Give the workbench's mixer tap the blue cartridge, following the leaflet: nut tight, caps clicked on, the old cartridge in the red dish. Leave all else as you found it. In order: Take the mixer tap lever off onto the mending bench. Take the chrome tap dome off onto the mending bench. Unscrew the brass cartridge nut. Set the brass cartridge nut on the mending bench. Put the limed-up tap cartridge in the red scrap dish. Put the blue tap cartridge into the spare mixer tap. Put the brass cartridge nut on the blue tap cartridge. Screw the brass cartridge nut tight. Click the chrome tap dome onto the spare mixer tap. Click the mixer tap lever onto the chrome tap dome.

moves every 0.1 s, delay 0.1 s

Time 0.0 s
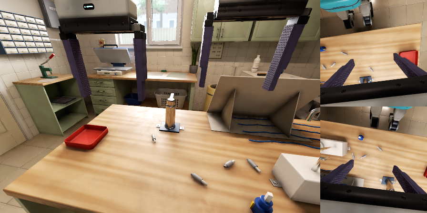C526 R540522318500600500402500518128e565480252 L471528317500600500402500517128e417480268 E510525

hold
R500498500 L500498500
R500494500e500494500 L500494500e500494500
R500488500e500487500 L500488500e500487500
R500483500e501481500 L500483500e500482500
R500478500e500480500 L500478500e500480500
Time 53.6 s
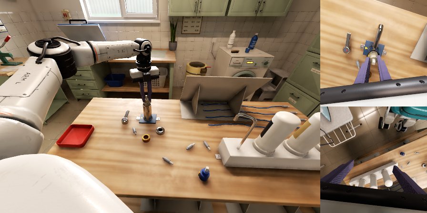C538 R603517261500600500418500557128e595481193 L479598387500600500593500537023e428527332 E535538

L467480489500507500500
L456490485500508500500
L452499483499509500500
L451505482499509500500e457508479
L451508482499509500500
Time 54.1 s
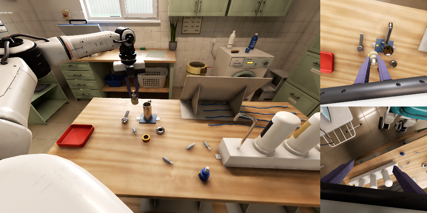C538 R603517261500600500418500557128e595481193 L462589381500600501597500525023e411527326 E535538

L451510482499509500500
L451510482500509501500
L452510482500509501500
L452510483499509501500
L451510483499509500500
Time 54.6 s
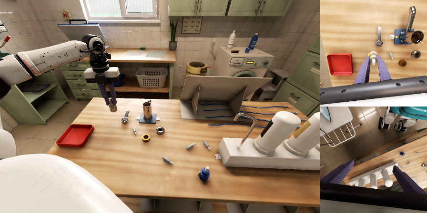C538 R603517261500600500418500557128e595481193 L435594371500600501600500508023e390536311 E535538

L451510483500509500500
L451511482500509501500
L452511482499510501500
L452510483499509501500e487521471
L454510484500509500500e489517472
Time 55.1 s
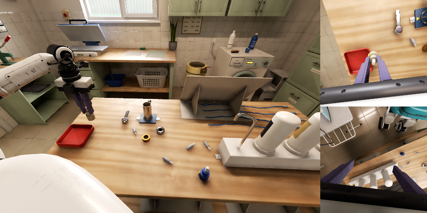C538 R603517261500600500418500557128e595481193 L409600361500600500600500490023e378548294 E535538

L460509485500509500500e491509476
L467507488500509501500e492499480
L477505492500509501500e494495486
L485503495500509501500
L492501498
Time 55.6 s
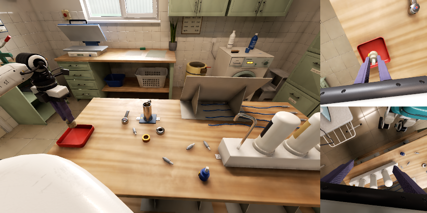C538 R603517261500600500418500557128e595481193 L389605354500600500596500474023e373552282 E535538

hold
L500500500499500500500
hold
hold
L503509497
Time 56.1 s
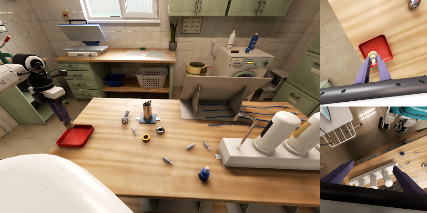C538 R603517261500600500418500557128e595481193 L387605354500600500595500469023e373551281 E535538

L506519494
L505528494
L504531496
L502526497e499504494
L501519499e500505497
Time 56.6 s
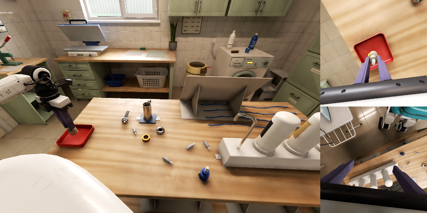C538 R603517261500600500418500557128e595481193 L389616351499600499595500469023e372552279 E535538

L500513500
L500509500
L500504500
L500501500
hold
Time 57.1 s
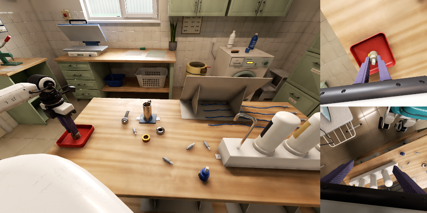C538 R603517261500600500418500557128e595481193 L389623351500600500595500469023e372553278 E535538

hold
L500501500500500500519
hold
hold
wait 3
L500493500
